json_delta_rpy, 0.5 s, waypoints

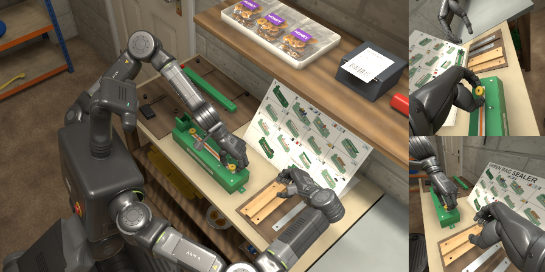R 522 -303 950, -28 44 -85, 64 75 17, 35, tips 15 22 124, 21 72 125, 4 72 125, -12 73 122, -28 74 109. L 459 -123 891, 0 1 -100, -57 82 1, 30, tips 15 -24 124, 23 -69 125, 7 -70 125, -10 -40 64, -22 -39 58. Base. Camera -15 -746 2000, 32 55 -77, 86 -51 0

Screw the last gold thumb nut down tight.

{"right": {"position": {"x": 0.3, "y": 0.2, "z": -0.4}, "thumb": {"thumb_x": 0.1, "thumb_y": -0.3, "thumb_z": 0.1}, "index": {"index_x": 0.0, "index_y": 0.2, "index_z": 0.0}, "middle": {"middle_x": 0.0, "middle_y": 0.2, "middle_z": 0.1}, "ring": {"ring_x": 0.0, "ring_y": -0.1, "ring_z": 0.0}}, "left": {"position": {"x": 1.7, "y": -1.0, "z": -4.0}, "rotation": {"roll": -0.5, "pitch": 0.2, "yaw": 56.5}, "grip": 0.21, "thumb": {"thumb_x": 0.0, "thumb_y": -8.0, "thumb_z": 0.0}, "index": {"index_x": 0.0, "index_y": 4.0, "index_z": 0.0}, "middle": {"middle_x": 0.0, "middle_y": 5.0, "middle_z": 0.0}, "ring": {"ring_x": 0.0, "ring_y": 0.0, "ring_z": 2.4}, "little": {"little_x": 1.0, "little_y": -0.1, "little_z": 1.4}}}
